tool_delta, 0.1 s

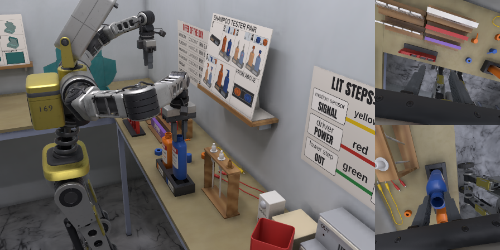R -31 578 1184, 0 100 0, -90 0 -44, 27. L -182 441 1667, 0 100 0, 41 0 -91, 48. Base. Camera 793, 0 41 91, 100 0 0

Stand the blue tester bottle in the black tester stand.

R500500503500500500486 L500500500 B500500500
